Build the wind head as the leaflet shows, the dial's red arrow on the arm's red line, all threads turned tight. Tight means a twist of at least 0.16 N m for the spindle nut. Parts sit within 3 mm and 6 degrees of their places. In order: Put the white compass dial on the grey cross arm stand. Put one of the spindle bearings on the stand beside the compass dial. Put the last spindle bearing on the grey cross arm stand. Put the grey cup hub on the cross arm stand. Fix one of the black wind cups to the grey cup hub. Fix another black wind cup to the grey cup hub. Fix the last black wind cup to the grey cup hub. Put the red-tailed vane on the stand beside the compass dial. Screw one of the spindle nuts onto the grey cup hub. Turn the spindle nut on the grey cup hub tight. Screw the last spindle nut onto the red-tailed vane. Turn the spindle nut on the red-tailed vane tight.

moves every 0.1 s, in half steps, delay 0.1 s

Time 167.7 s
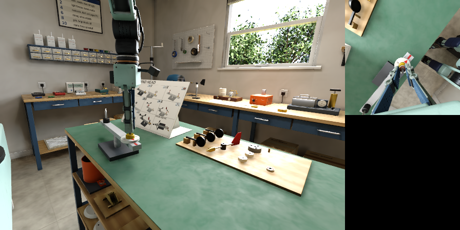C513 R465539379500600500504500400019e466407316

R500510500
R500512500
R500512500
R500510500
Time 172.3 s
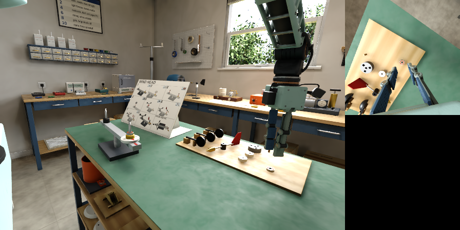C513 R577552369499600500500500400036e514453315

R500534502
R500518500
R500508500
R500502500
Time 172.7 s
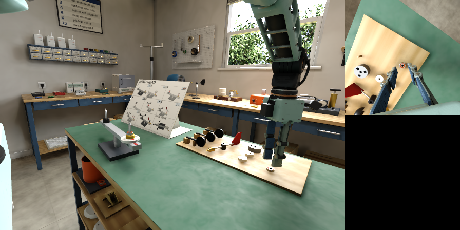C513 R577558370500600500500500400036e516457316

hold
hold
hold
R502516500
R502530501
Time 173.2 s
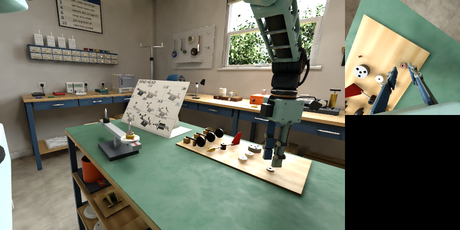C513 R577559370500600500500500400036e516458316

R502532501
R500524500
R500514498
hold
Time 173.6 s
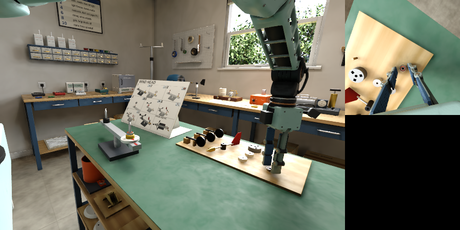C513 R578564370500600500500500400036e517461317

hold
R500500500500502500474
hold
hold
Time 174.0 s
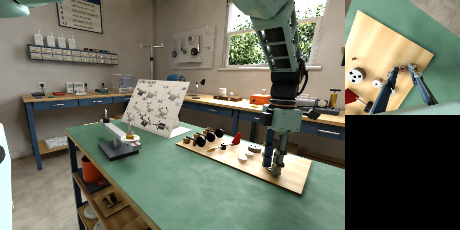C513 R578565370500600500500500400030e517461317

hold
hold
hold
hold
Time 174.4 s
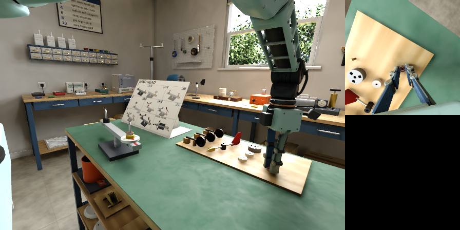C513 R578565370500600500499500400019e517461317

hold
R500482500
R500462500
R500440500
